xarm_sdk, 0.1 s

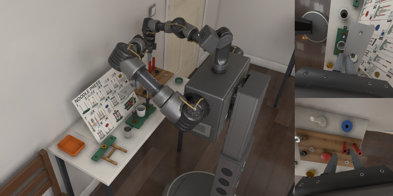R 676 -428 144, 0 1 -100, 39 -92 0, 40. L 500 0 256, 0 0 -100, 100 0 0, 9. Base. Camera -260 1092 1322, 40 -64 -66, -85 -53 -1
right.set_servo_cartesian([676.3, -427.9, 144.0, -179.7, -0.3, 23.0])
right.set_gripper_position(309)
left.set_servo_cartesian([499.8, 0.2, 255.7, -179.9, -0.2, 89.7])
left.set_gripper_position(73)
base.move(0.0, 0.0, 0.0)

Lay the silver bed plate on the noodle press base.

right.set_servo_cartesian([677.6, -432.2, 140.6, -180.1, -0.2, 23.0])
left.set_servo_cartesian([499.2, 0.8, 257.1, -180.0, -0.1, 89.8])
left.set_gripper_position(4)
